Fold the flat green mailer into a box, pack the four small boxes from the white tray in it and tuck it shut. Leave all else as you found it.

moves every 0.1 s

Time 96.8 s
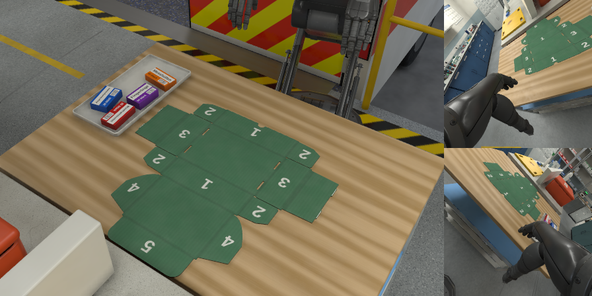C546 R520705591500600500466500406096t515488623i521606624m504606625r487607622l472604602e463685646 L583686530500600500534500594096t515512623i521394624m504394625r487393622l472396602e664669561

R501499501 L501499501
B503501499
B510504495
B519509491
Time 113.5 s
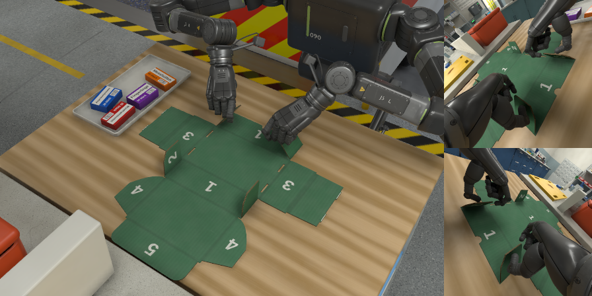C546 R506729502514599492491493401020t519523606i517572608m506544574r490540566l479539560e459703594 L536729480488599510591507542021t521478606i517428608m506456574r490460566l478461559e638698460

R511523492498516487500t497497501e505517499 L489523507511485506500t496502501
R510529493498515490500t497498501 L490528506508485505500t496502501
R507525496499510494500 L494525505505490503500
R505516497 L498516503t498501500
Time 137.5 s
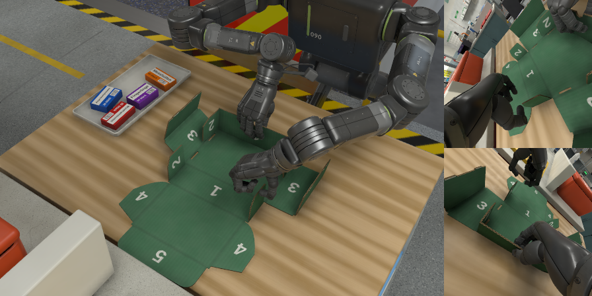C546 R524727484504600505445506417000t514540624i522552625m504552623r488552621l473552609e475691552 L515719426492598484590500456017t518475606i517431608m506457574r490460566l479461559e599686465

hold
L501509500500499500500t500497500i500503500
L502518500500498500500t500495500i500505500e509510498
L504525500500497500500i501505500e512513496
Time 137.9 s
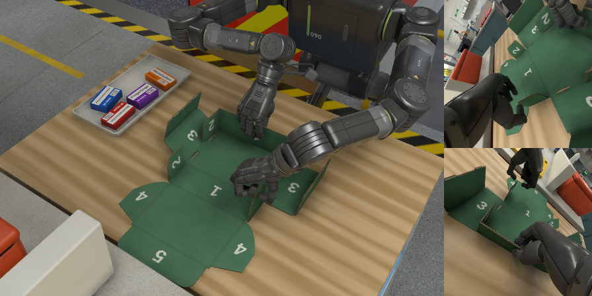C546 R524727484504600505445506417000t514540624i522552625m504552623r488552621l473552609e475691552 L516723426493598484591500458012t518472607i517434608m506457574r490460566l479461559e600688464

L504522500500497500500i501505500
L503515500i501505500
Lt500499500i500505500
Lt500498500i500505500
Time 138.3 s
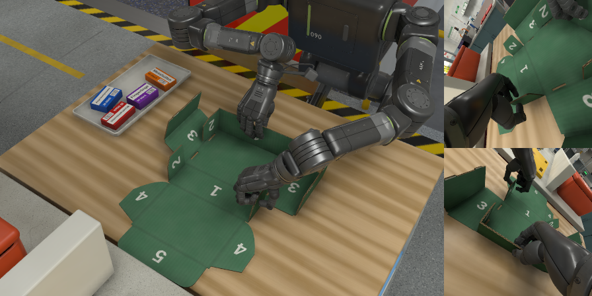C546 R524727484504600505445506417000t514540624i522552625m504552623r488552621l473552609e475691552 L516729426493598484592500460006t518470607i518440608m506457574r490460566l479461559e603691463

Lt500497500i500505500
Lt500496500i501506500
Lt500496500i501506500
Lt500498500i501506499
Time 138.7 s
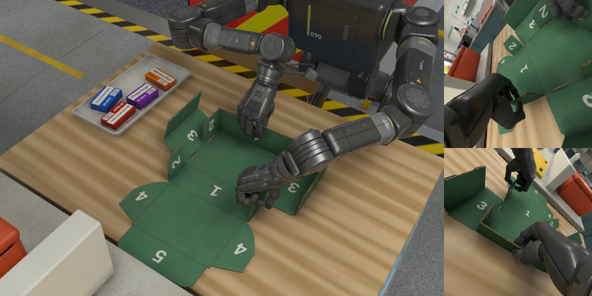C546 R524727484504600505445506417000t514540624i522552625m504552623r488552621l473552609e475691552 L517728426493598484592500460000t518466607i519447609m506457574r490460566l479461559e603691463

L501498501t500497498i500503497m500500499r500500499
L505492506t501491494i501507493m500500497r500500497l500499498
L511486513t502484490i503512490l501500497
L515485520499500501500t502483490i503513491m500500497r500500497l501499497
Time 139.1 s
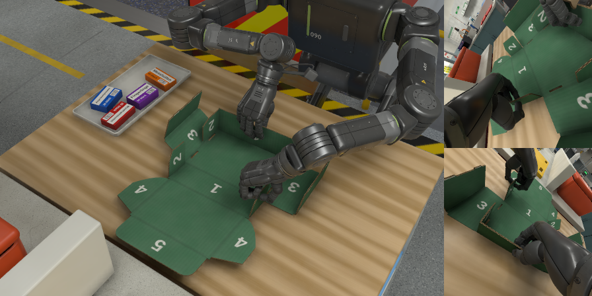C546 R523727484504600505445507417000t514540624i522552625m504553623r488552621l473552609e475691552 L519725428493598484592500460000t517464606i520449605m506456572r490460563l479461557e607691462

L517490524499501501500t503482489i503515491m500500497r500500497l501499497
Ri498481490l500498499 L518498527496503502500t504481489i503514492m500500497r500500497
L517503529493505503500m500500497r500500497l500500498e537507495
L515507527489505505500t505481488m500500497r500500497l500500498
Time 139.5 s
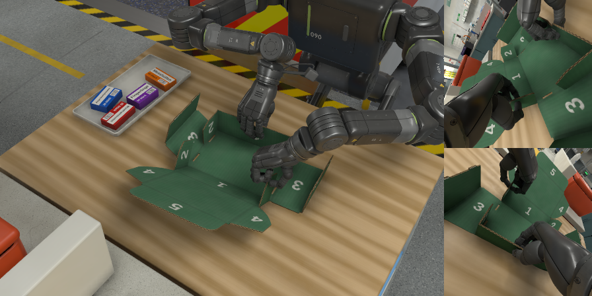C546 R524727484504600506446507416000t514540624i520551624m504553623r488553622l472553609e475691552 L525724437488597477590500456000t516464607i520450607m507455569r490460560l479460554e620693460

L513510523486505507500i503514490m500500497l500500498
L511513519484504508500
L509515516484504508500i503514489m500500497r500499498l500499498
L507517513484504508500
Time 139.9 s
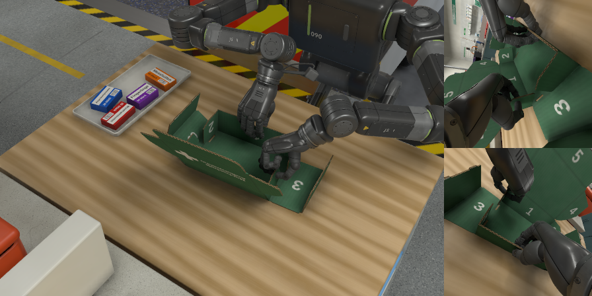C546 R524727484504600505446507416000t514540624i520551624m504553623r488553622l472552609e475691552 L528725444476587458588501452000t516464606i520450607m507455565r490460558l479459552e633696459

L506517511484504508500
L505518509484503508500t504482489m500500498r499499499l500499499
L504517507484502508500
L502515503490501505500
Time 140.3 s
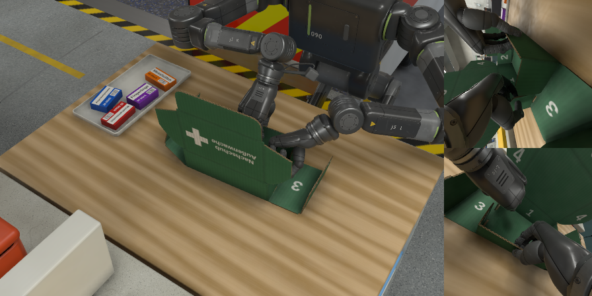C546 R524727484504600505446506416000t514540624i520552624m504553623r488553622l472552609e475691552 L530728447465573442586500448000t517463606i520449606m507455563r490459556l478458551e642700461

L500510501496501502500r500498499
hold
hold
L498506498500500500500
R497506499502501499500 L499506498497499501500
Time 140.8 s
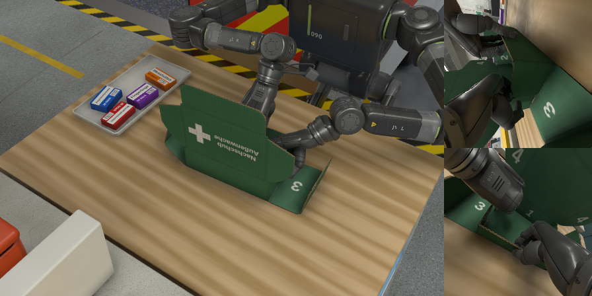C546 R524727484504600505445506416000t514540624i520552624m504553623r488553622l472552609e475691552 L530729447463571440585501448000t517464606i520449606m507455563r490457556l478458551e644701461

R497506498504501498500 L499507499494497503500
R496506497504501498500 L499507499492496504500
R496506497504501498500 L499507499491496505500
L499507498489498505500
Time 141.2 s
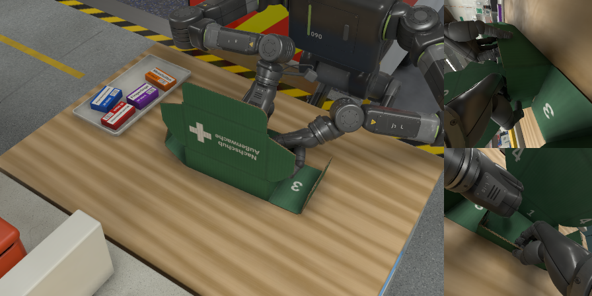C546 R524727483506599509446511417000t514540624i520552624m504553623r488553622l472552609e476691552 L530729447462563433587501451000t517464606i520449606m507455563r490457556l478458551e645705462

L499506499488499506500
L499505498487500506500
L499504498488499506500
L498504499489499505500e504513505
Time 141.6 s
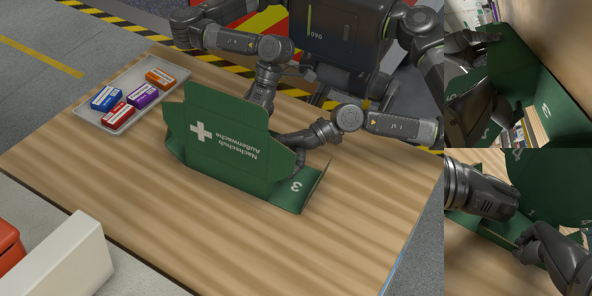C546 R524727483506599510446512417000t514540624i520552624m504553623r488553622l472552609e476691551 L530729447458548423588500452000t517464606i520449606m507455563r490457556l478458551e647710464

L497504500492500504500
L497504500495500502500
L499505500497500501500
L499506500
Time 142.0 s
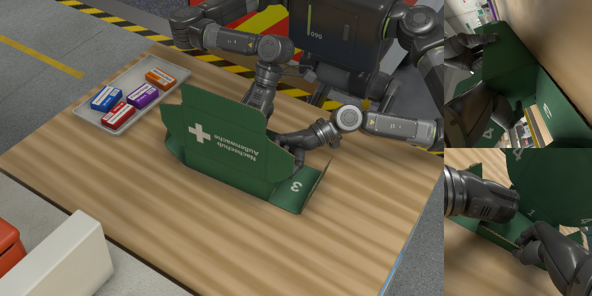C546 R523727483506599510446512417000t514540624i520552624m504553623r488553622l472552609e476691552 L529728447456542421588500452000t517463606i520449607m507455563r490457556l478458551e648712465

hold
hold
R498499501t503524490i500489495m500495498r500497499l500499500
R498493501t500502500i500499500m500499500r500499500l500499500
R498492500t500499500i500501500m500501500r500501500l500501500
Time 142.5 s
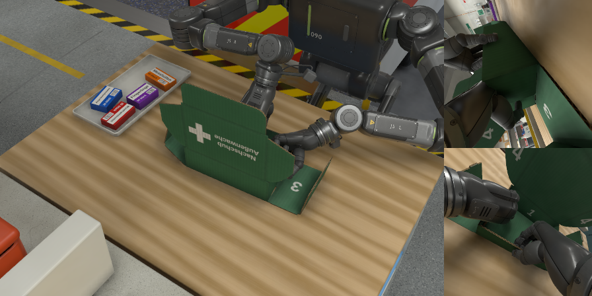C546 R523726483507599511446513417000t514538625i521553625m504554624r488554622l472552609e476690551 L529728447456542421588500452000t517463606i520449607m507455563r490457556l478458551e648712465

R498491501499500500500t500499500i499501500m500501500r500502500l499502500
R497483505496495502500t500499499i500502499m500502499r500503500l500501499
R494473510493489503500t500499499i500503500m500503500r500503500l500503500
R491468514491484504500t500492499i500509500m500509500r500509500l500510500e482485523
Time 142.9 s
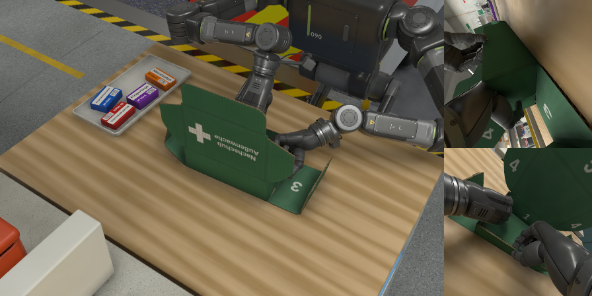C546 R522719485503600505453506412004t514536624i520556625m504556623r488557622l472555609e474688554 L529728447456542421588500452000t517463606i520449607m507455563r490457556l478458551e648712465

R488471518491483504500t501487500i500514501m500515502r500508499l500515500
R483479524492482503500t501483500i500518500m500516501r500512500l499517500
R478486529493482502500t501483500i501518500m500517501r500514500l500517500
R476491533493482501500i501512500r500512500l500512500
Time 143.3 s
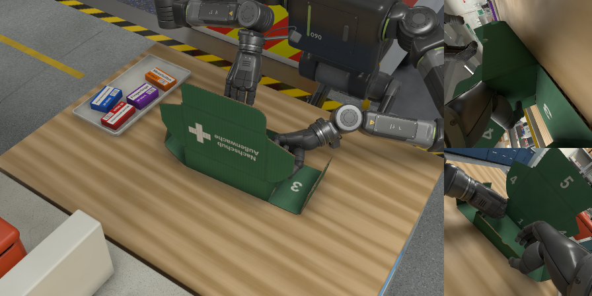C546 R515711494499600495475495403043t515518624i521576625m504576625r488572622l472575609e465686568 L529728447456542421588500452000t517463606i520449607m507455563r490457556l478458551e648712465

R475491534493482501500r500511500l501509500
R475492534493482501500l501505500
R475492533493482501500
R476494529493482500500l500501500
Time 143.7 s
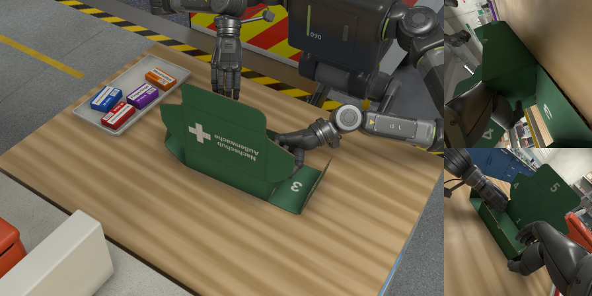C546 R505708506500599485499485401051t515514624i521579625m504580625r488580622l473582609e457689592 L529728447456542421588500452000t517463606i520449607m507455563r490457556l478458551e648712465

R477496524493482499500e497503559
R477498518493482498500e500504553
R477500514492482498500
R477502511492482498500
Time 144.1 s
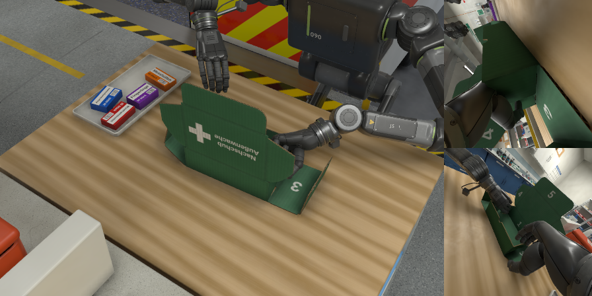C546 R497708513507597475522475406051t515514624i521579625m504580625r488580622l473582609e457692613 L529728447456542421588500452000t517463606i520449607m507455563r490457556l478458551e648712465

R478501510491482498500
R478501511492482498500
R479501510492484498500
R486501507494489498500 Lt504483489i504515488
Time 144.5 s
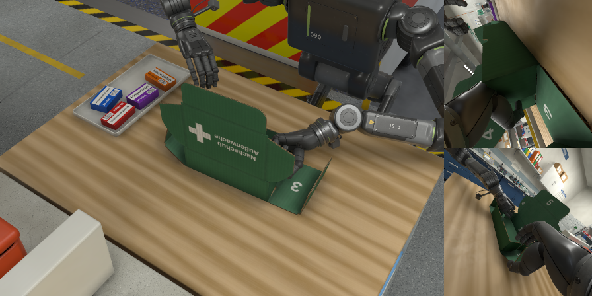C546 R489708516516593468541464416051t515514624i521579625m504580625r488580622l473582609e459694624 L529728447456542421588500452000t517464606i520449607m507455563r490457556l478458551e648712465

hold
R500499500
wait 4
R501500499
hold
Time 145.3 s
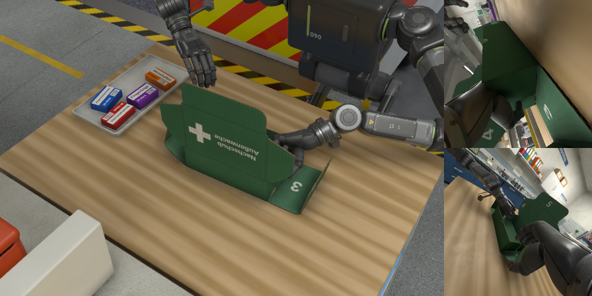C546 R488708516517593467542462418051t515514624i521579625m504580625r488580622l473582609e459694625 L529728447456542421588500452000t517464606i519449607m507455563r490457556l478458551e648712465

R501500499
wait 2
R491503499497494497500
R481507499493487494500
R473511498490483492500
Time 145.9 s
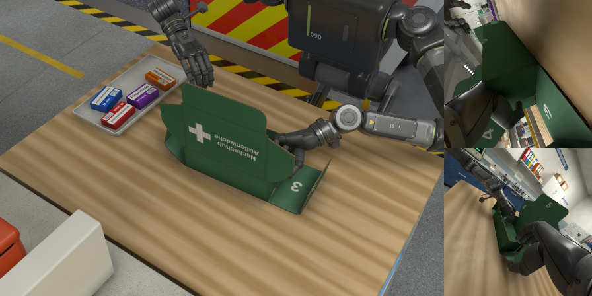C546 R485710516523591465547458423051t515514624i521579625m504580625r488580622l473582609e459696625 L529728447456542421588500452000t517464606i519449607m507455563r490457556l478458551e648712465

R473511498490483492500
R473511498490483492500
R474510497490483492500
R474511491490484492500
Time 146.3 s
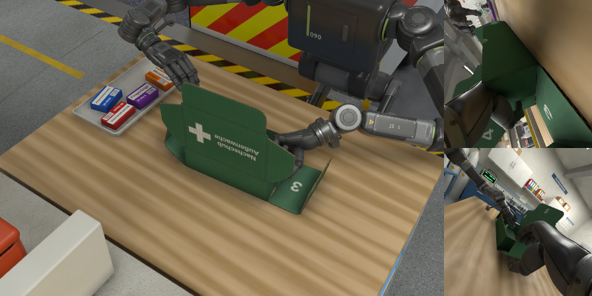C546 R475714515542582460557442441051t515514624i521579625m504580625r488580622l473582609e459704618 L529728447456542421588500452000t517464606i519449607m507455563r490457556l478458551e648712465

R475512482491485492500e500517452
R477512470493487493500
R479512461494489493500
R490514457495491493500
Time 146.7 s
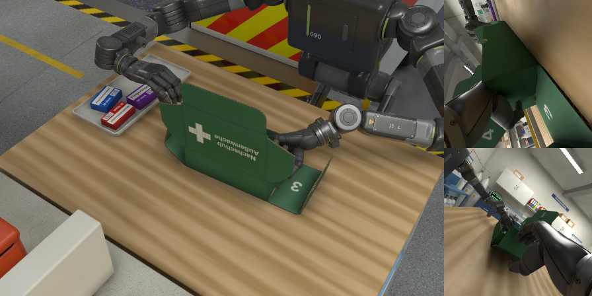C546 R466718506557572460559430459051t515514624i521579625m504580625r488580622l473582609e460710596 L529728447456542420588500452000t517464606i519449607m507455563r490457556l478458551e648712465

R506518459496493493500
R521516464497496496500
R530510473
R532498479500500501500
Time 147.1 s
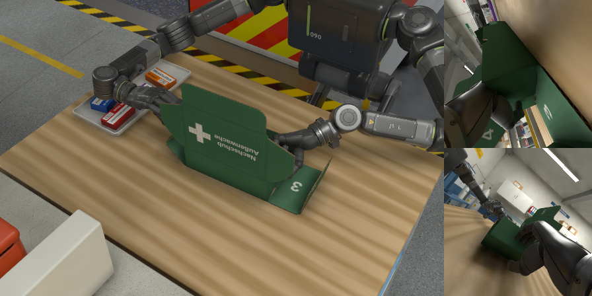C546 R471724492565566462557425467051t515514624i521579625m504580625r488580622l473582609e465714579 L529728447456542421588500452000t517464606i519449607m507455563r490457556l478458551e648712465

R531488482503501504500
R530483483505501508500
R530484483507500513500
R528490484509500516500
